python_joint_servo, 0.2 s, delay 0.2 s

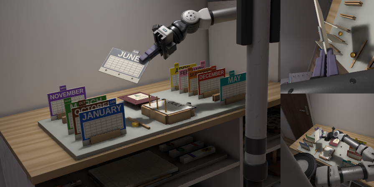R joints 41 91 -96 125 127 -31 9, 549 333 225, -25 84 -48, 66 -21 -72, 2. Torso joints 685. Base. Camera -604 544 418, 95 -16 -26, -18 -98 -8
arm.servo_j([0.709, 1.586, -1.676, 2.184, 2.213, -0.541, 0.161])
arm.gripper.move(0.002)
torso.move(0.685)
base.move(0.000, 0.000, 0.000)

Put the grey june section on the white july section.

arm.servo_j([0.945, 1.476, -1.809, 2.319, 2.253, -0.409, 0.178])
arm.gripper.move(0.000)
torso.move(0.684)
